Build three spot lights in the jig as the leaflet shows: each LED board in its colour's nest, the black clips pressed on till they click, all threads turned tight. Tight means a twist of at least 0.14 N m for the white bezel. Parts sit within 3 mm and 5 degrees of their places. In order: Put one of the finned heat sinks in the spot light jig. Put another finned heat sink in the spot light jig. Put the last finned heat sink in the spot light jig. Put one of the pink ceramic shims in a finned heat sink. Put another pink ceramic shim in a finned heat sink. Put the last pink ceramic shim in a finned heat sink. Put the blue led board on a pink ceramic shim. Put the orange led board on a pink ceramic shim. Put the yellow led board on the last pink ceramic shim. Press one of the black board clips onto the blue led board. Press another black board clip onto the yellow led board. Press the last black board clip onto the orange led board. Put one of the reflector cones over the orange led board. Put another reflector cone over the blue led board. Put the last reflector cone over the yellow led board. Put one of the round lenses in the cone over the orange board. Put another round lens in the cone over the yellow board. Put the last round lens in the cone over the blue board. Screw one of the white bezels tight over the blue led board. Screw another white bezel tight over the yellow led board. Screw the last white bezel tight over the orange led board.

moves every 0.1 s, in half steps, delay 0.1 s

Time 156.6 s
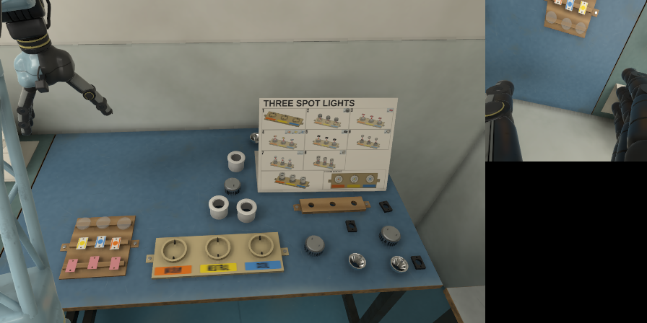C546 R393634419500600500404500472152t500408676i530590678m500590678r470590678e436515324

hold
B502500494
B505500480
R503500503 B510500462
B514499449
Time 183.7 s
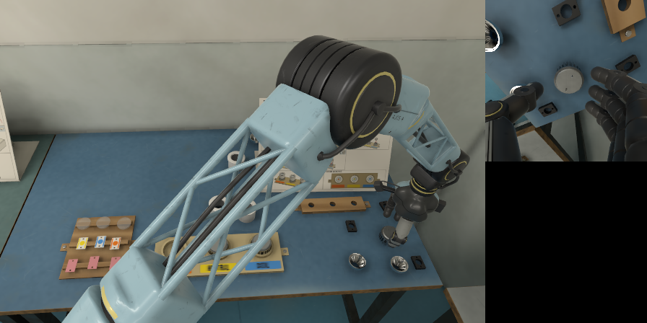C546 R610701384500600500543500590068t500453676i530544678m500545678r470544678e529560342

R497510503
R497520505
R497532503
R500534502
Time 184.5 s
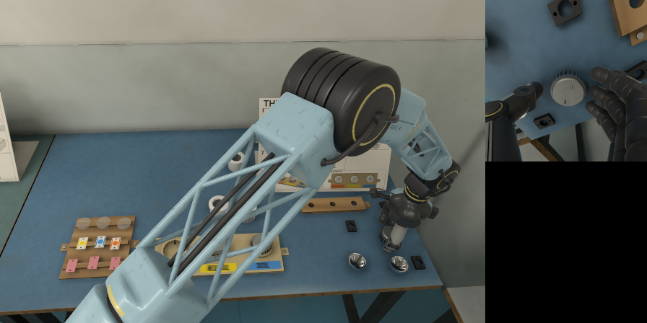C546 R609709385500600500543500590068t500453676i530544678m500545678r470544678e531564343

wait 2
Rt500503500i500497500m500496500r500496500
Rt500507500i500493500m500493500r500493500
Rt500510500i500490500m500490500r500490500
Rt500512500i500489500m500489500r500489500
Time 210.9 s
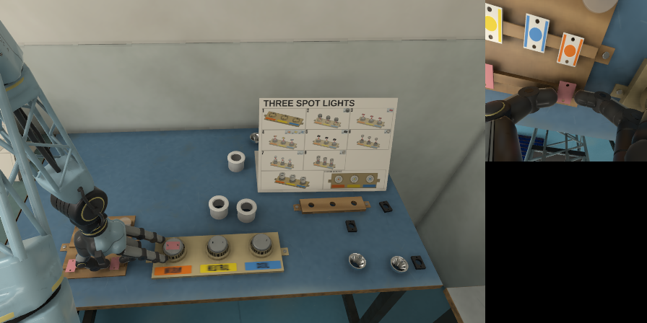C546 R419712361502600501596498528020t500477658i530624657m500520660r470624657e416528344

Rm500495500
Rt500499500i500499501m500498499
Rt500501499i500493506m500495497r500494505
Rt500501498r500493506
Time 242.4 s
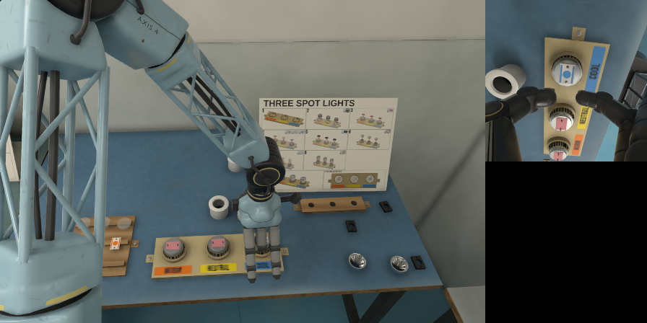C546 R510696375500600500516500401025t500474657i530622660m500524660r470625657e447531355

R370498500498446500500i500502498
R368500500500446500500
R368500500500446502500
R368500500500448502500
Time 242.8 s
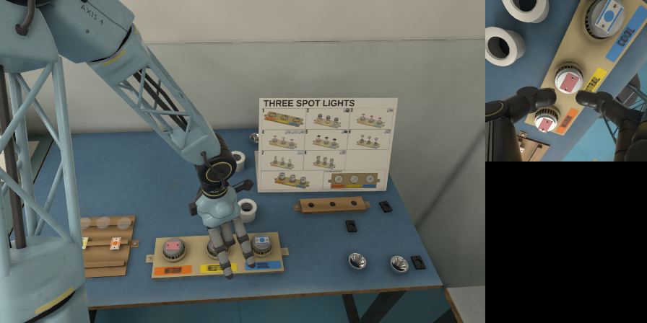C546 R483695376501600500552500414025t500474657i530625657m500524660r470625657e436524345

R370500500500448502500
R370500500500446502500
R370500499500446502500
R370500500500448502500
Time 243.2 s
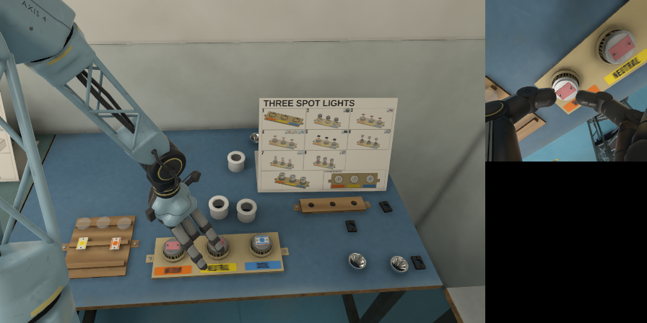C546 R457695376501600500580500440025t500474657i530625657m500524660r470625657e425521338

R370500500500448502500
R370506500500446502500
R376518500500448500500
R403540500500460500500
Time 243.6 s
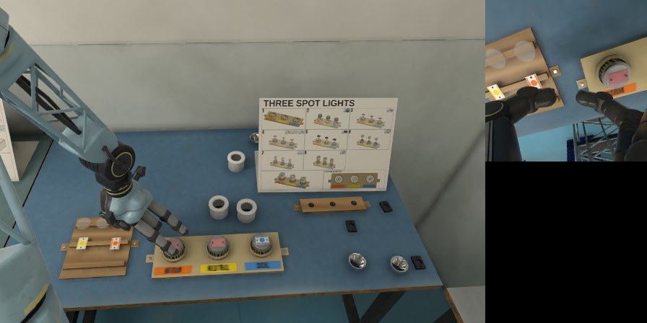C546 R430695375500600500597500475025t500474657i530625657m500524660r470625657e413520332

R436558500500476502500
R473560501
R494548500501498502500
R500530498501500502500
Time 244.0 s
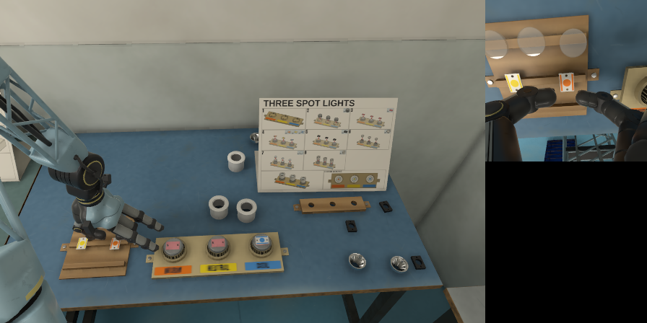C546 R415705376501600499600499495025t500474657i530625657m500524660r470625657e405527338

R502516500
hold
hold
hold
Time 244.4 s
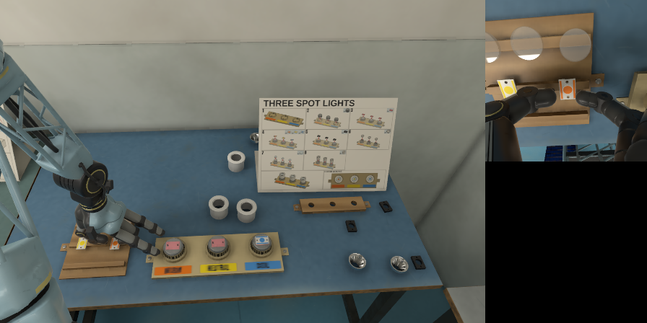C546 R415710376500600500600500495025t500474657i530625657m500524660r470625657e408530342

R502500500
R504500501
R506504501
R504508501
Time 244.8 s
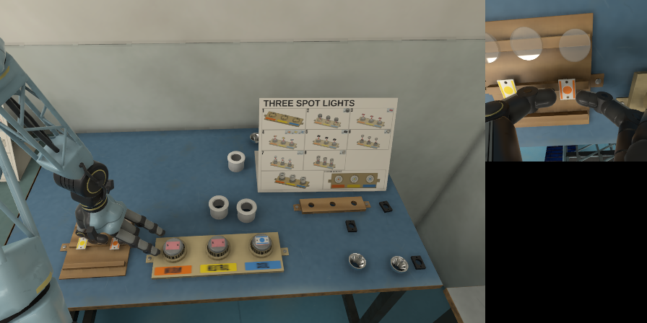C546 R415710376500600500600500495025t500474657i530625657m500524660r470625657e408530342

R502510500
R500510498
R499508498
R500508500
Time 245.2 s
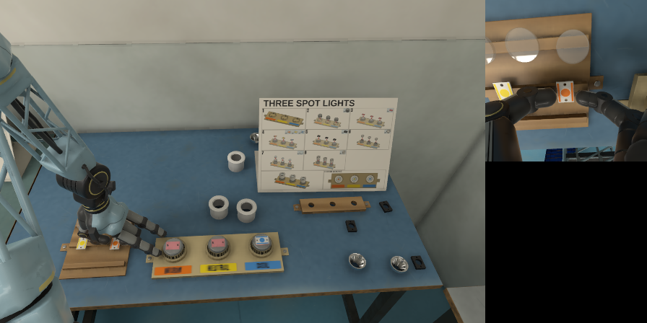C546 R416712376500600500600500495025t500474657i530625657m500524660r470625657e409531345

R500506500
R500500500t500500501m500500501
hold
hold
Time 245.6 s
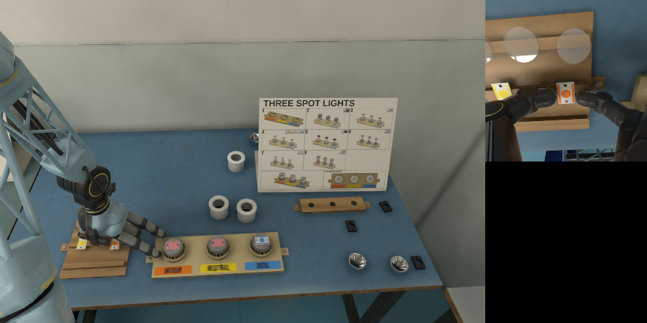C546 R415712376500600500600500495025t500475657i530625657m500523660r470625657e409531345

hold
Rt500499501
hold
Rt500500501
Rt500504500m500496500
Rt500505500m500495500
R502502500
Rt500504500m500495500
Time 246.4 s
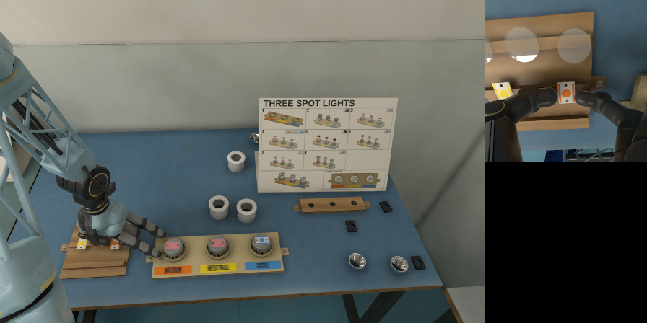C546 R415712376500600500600500495020t500477658i530625657m500521660r470625657e409531345

R502500500t500498500m500500501
Rt500500499i500498502m500497499r500499501
Rt500501498i500493506m500496497r500495505
R500502500t500503499m500495498r500491507
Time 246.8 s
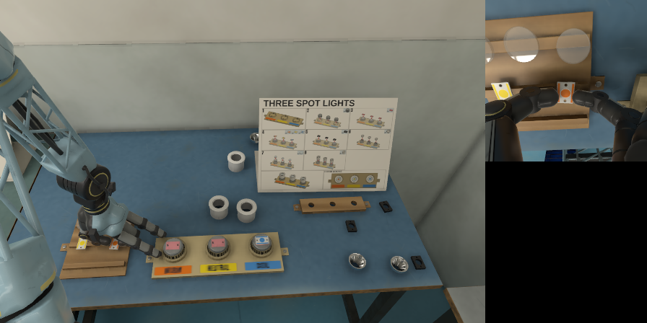C546 R415712376500600500600500495017t500478658i530624657m500518660r470624657e410531345

Ri500493506r500491507
Ri500492506r500492506
Ri500492506r500492505
Ri500493505r500492505
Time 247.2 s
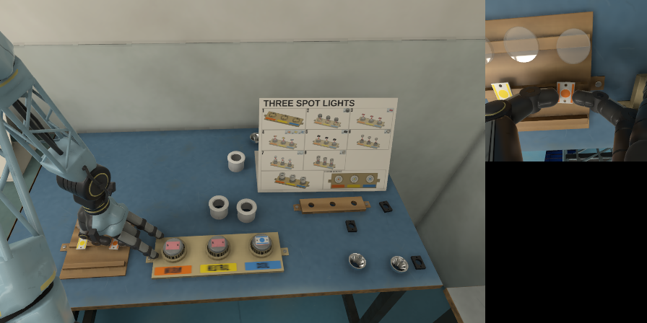C546 R415712376500600500600500495017t500478658i530615665m500519660r470614666e410531345

Ri500493504r500492505
Rr500492505
hold
Ri500492505r500492505
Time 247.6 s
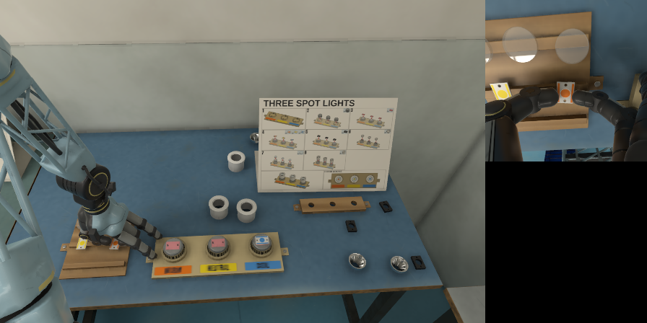C546 R416712376501600500600499495017t500478658i530610668m500518660r470609669e408531345

hold
R498496500
R498488500
R500466500
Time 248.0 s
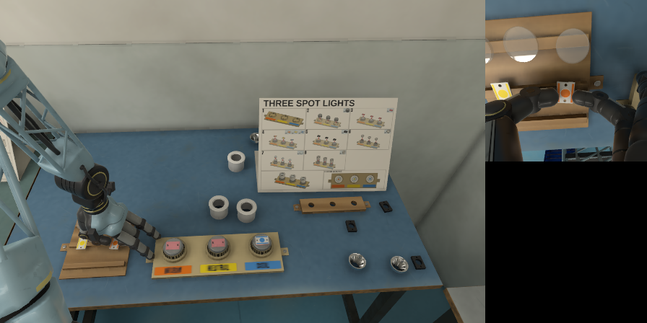C546 R415712376501600500600499495017t500478658i530606671m500518660r470602673e407531344

R502444500
R517434498500482502500
R536438497500458500500
R557456496500436500500
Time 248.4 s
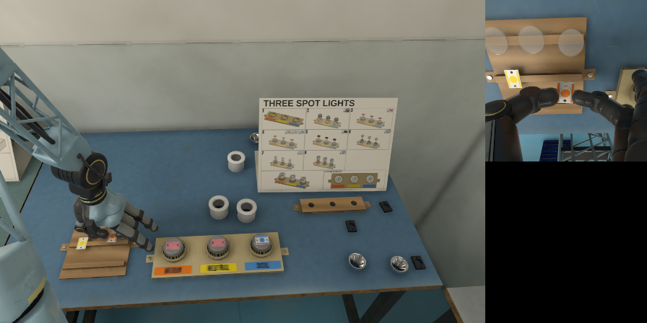C546 R418701375500600500600500504017t500478658i530602673m500518660r470601673e409524336

R564474493500426500500
R565488494498422500500
R565494496498420500500
R566498492498420500500
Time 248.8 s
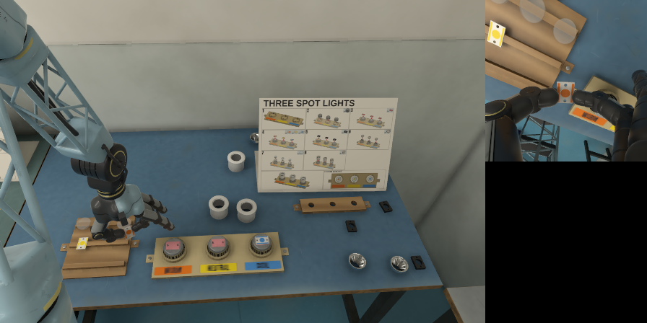C546 R430695374500600500584500554017t500478658i530602673m500518660r470601673e423518333

R568500492500422500500
R569502495500422500500
R567502494500422498500
R562506493500428498500
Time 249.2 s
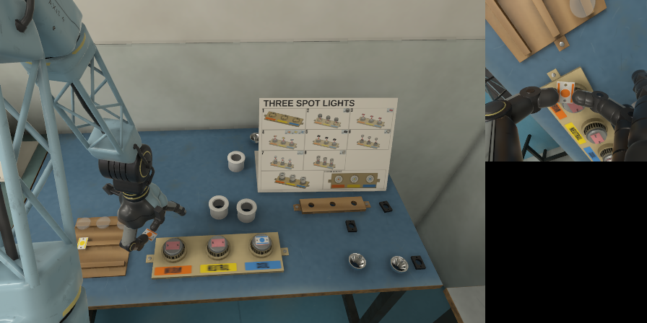C546 R444696373500600500541500591017t500478658i530602673m500518660r470601673e439517336

R555508493500436500500
R545514495498450500500
R534518496500466500500
R519522499500480500500
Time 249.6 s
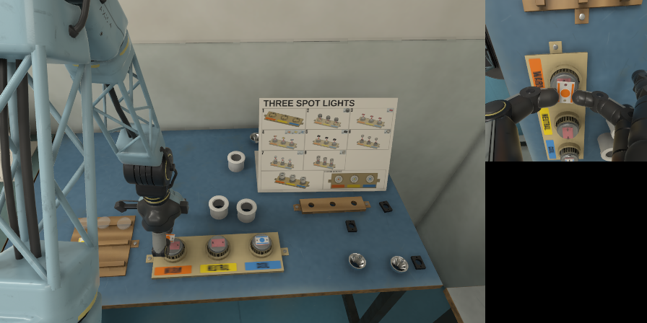C546 R455698372500600500500500600017t500478658i530602673m500518660r470601673e452517337

R511522499
R502518500
R498512500
hold
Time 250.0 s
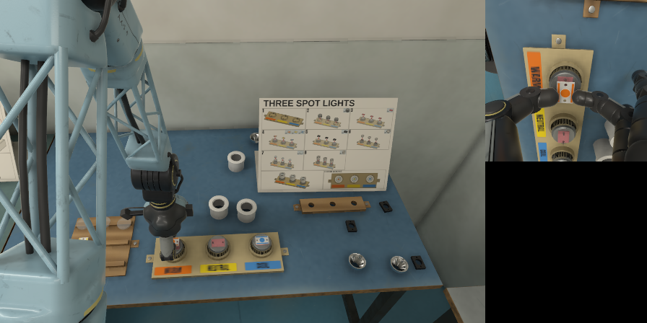C546 R456702372500600500494500600017t500478658i530602673m500518660r470601673e455520341

R500504500
R500502500
hold
hold
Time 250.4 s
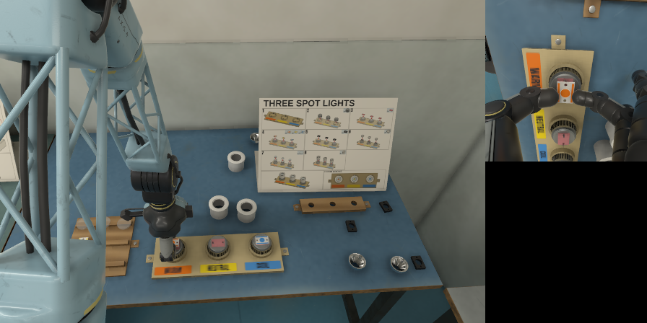C546 R456702372500600500494500600017t500478658i530602673m500518660r470601673e455521343

hold
R500502498500498500500
R500504498
R500504498500498500500
R500506500
R500506500
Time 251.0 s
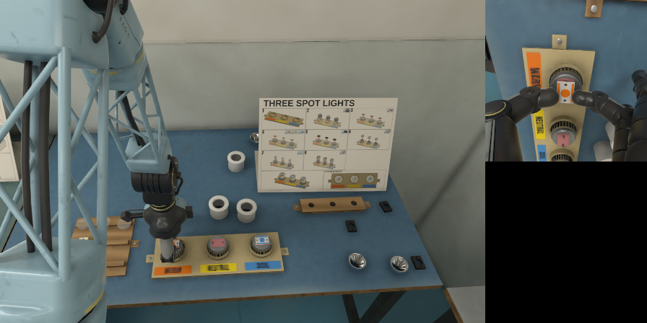C546 R457703371500600500493500600017t500478658i530602673m500518660r470601673e455521343

R500508500
R500508500
R500510500
R500510500
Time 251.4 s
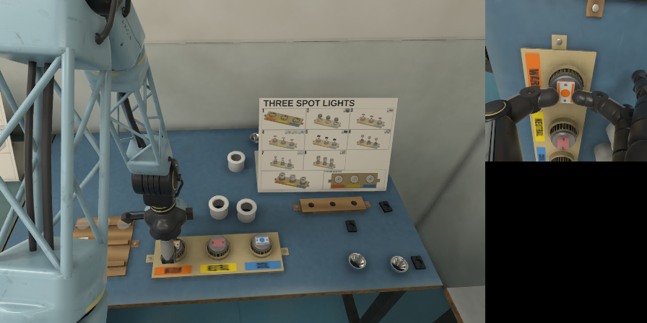C546 R457705371500600500493500600017t500478658i530602673m500518660r470601673e455523345

R500508500
R500498500
hold
hold
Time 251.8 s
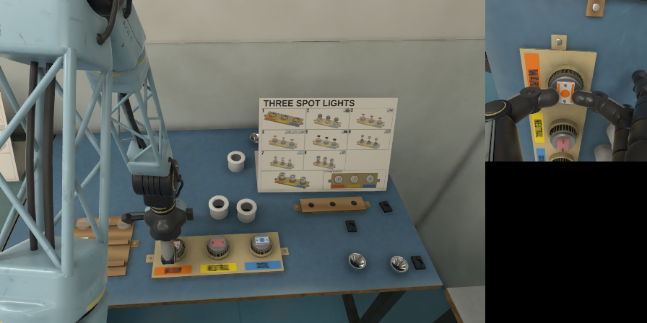C546 R457705371500600500493500600016t500478658i530602673m500518660r470601673e455523345

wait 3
Rt500502499i500499500m500497499r500499500
Rt500501500i500499500m500499500r500499500
Rt500499500i500501500m500501500r500501500
Ri500501500r500501500
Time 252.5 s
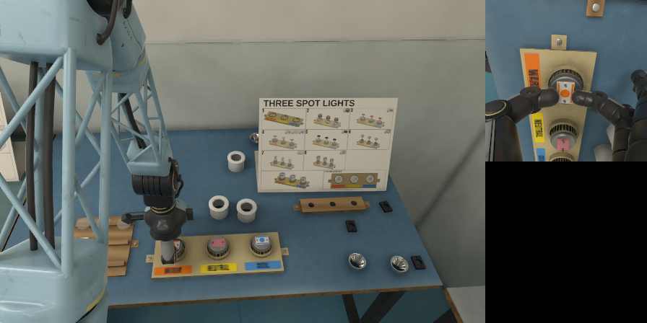C546 R457705371500600500493500600016t500478658i530601673m500518660r470600674e455523345

Rt500498500m500502500
Rt500498500i500501499m500503500r500501499
Rt500497500i500511493m500505500r500512493
Ri500514490r500515490
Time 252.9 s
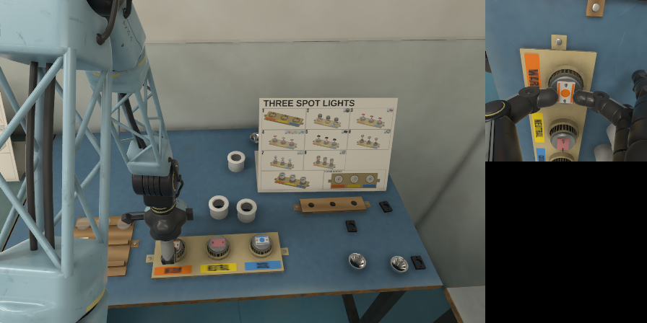C546 R457705371500600500493500600020t500476658i530603673m500520660r470602673e455523345

Ri500515489r500514490
Ri500512490r500510492
Ri500509493r500509492
Rr500507494
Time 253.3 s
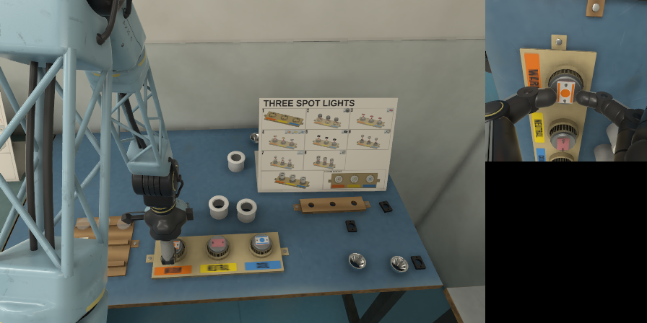C546 R457705371500600500493500600025t500475658i530620660m500524660r470619662e455523345

R500498500i500503498
R500490500i500501499
R496482499500496500500
R471480501500480500500
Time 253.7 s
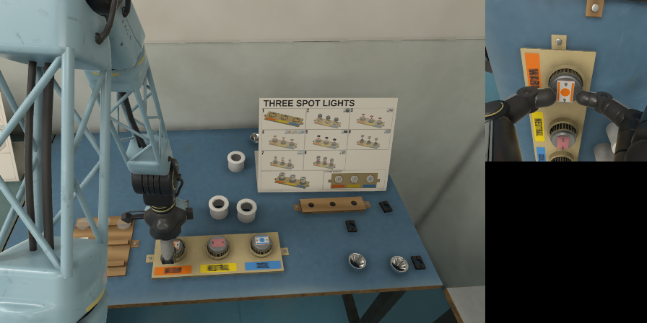C546 R456704371500600500493500600026t500474658i530624657m500524660r470624657e455523345

R437486503500458500500
R400496506500432500500
R375502506500412500500
R363506505500404500500
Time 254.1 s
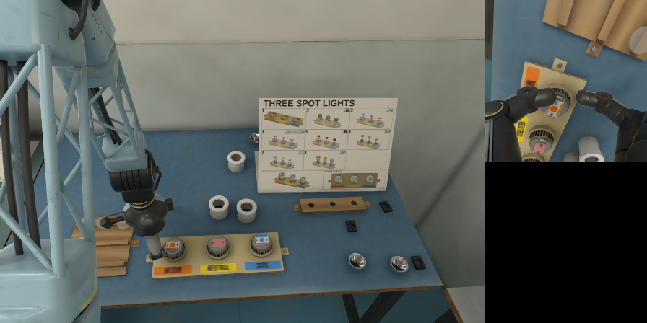C546 R442702372500600500458500591026t500474658i530624657m500524660r470624657e448521342

R360508506500402500500
R362508507500402500500
R366508508500404500500
R377512506500414502500
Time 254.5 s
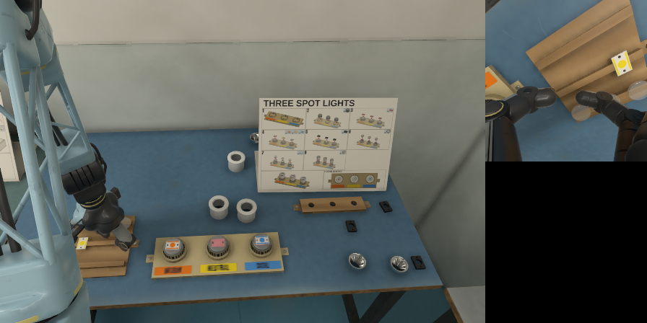C546 R413703373501600500409501541026t500474658i530624657m500524660r470624657e433523344

R396514505501428502500
R431520503501452502500
R458524502500472502500
R483522502
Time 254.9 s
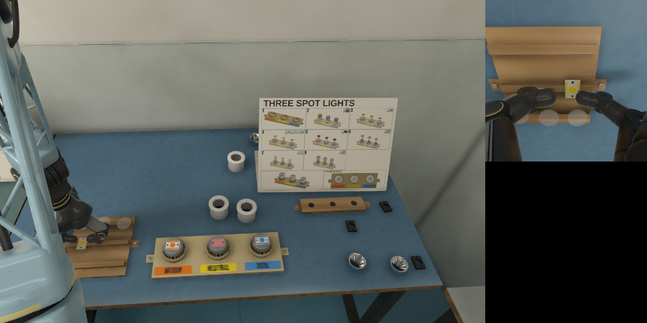C546 R394707374500600500400500496026t500474658i530624657m500524660r470624657e424528347

R496514501500498500500
R500506498502500500500
hold
hold
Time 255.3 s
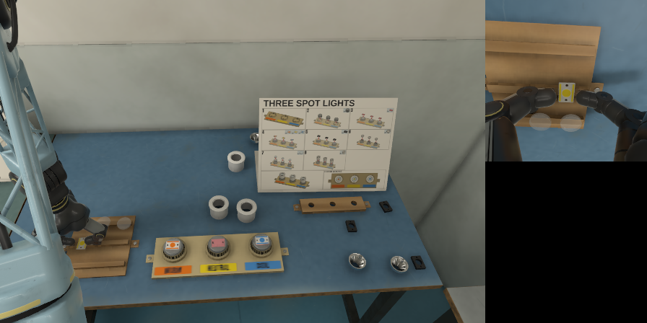C546 R393710374500600500400500493026t500474658i530624657m500524660r470624657e421531349

hold
R500500500
R499500506
R498502510
R498504508
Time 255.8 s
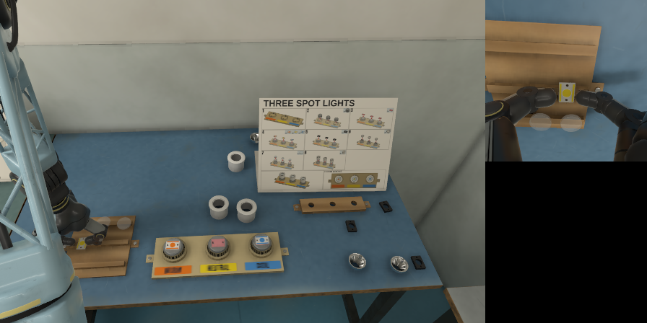C546 R393710375500600500400500493026t500474658i530624657m500524660r470624657e421531349

R498508501
R498510500
R500510500
R501508502
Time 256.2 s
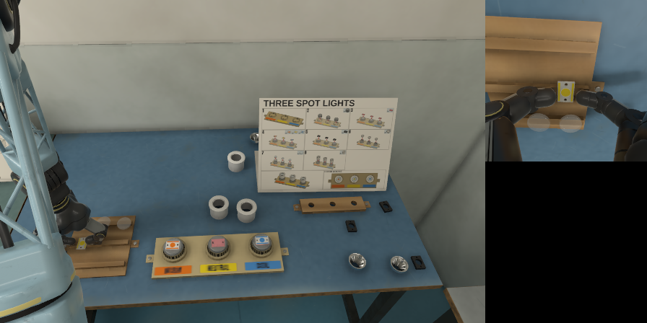C546 R392711375500600500400500493026t500474658i530624657m500524660r470624657e420532351

R500508500
R500500500
hold
hold
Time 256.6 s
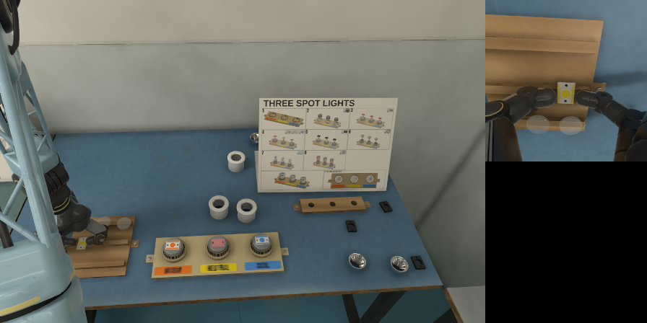C546 R392712376500600500400500493026t500474658i530624657m500523660r470624657e419533351

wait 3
Rt500501500
Rt500504500m500496500
Rt500505500m500495500
hold
R500502500t500504500m500495500
